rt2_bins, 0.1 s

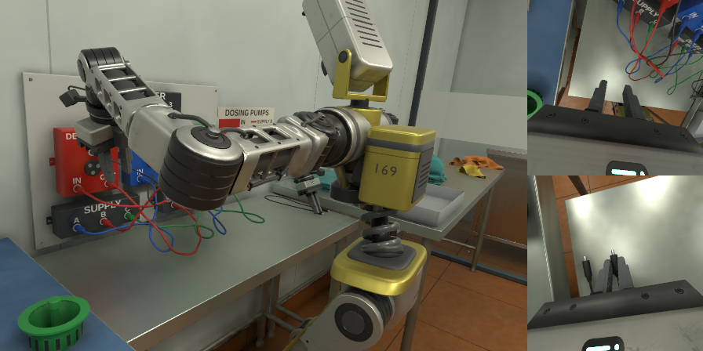R 296 -406 15, -50 2 -87, 4 100 0, 11. L 354 417 278, 26 -30 -92, 1 -95 31, 30. Base. Camera -264 831 460, 54 -81 -24, -82 -57 8

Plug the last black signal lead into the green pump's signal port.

0 128 128 132 128 128 128 255 128 128 128 128 128 128 187 128 128 128
